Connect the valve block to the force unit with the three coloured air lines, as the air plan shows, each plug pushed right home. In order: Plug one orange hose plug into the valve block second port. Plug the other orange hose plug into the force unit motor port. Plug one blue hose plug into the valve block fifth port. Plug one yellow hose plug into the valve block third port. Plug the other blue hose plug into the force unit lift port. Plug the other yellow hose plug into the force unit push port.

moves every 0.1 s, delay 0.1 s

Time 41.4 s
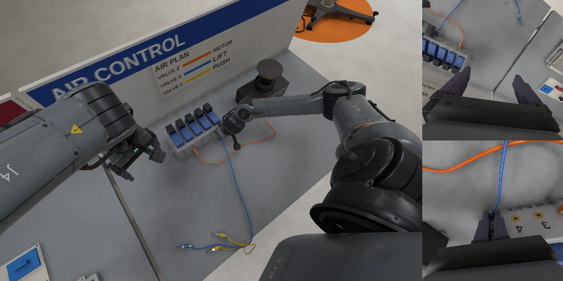C564 R512713358481595526419500441012e591609331 L454628292500600500441500419094e447522223

R500499500
R501500498
hold
hold
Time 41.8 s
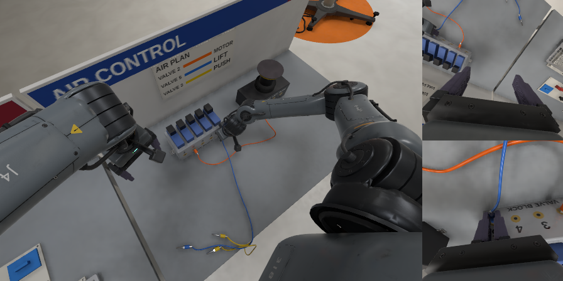C564 R513715356480594528418500443012e593611328 L454629291500600500440500420094e447524222

hold
hold
hold
R501500498500500500516
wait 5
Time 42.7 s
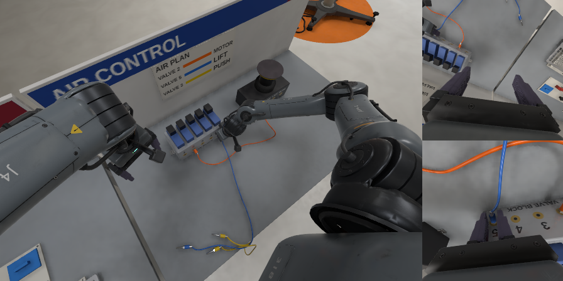C564 R514715356480594528418500443028e593611328 L454630291500600500440500420094e447524221

hold
hold
R502495498
R503490495
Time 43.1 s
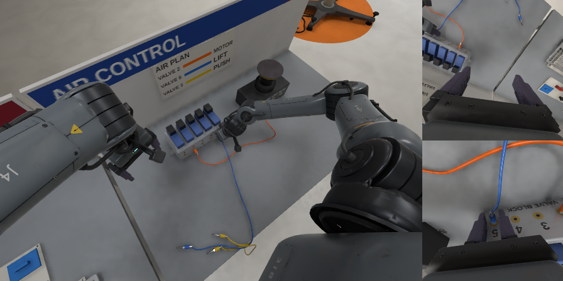C564 R514715356480594528418500443028e594611328 L454630291500600500440500420094e447524222

R504486488500498500500
R504484478500496500500
R503485465500494500500
R501489453500491500500
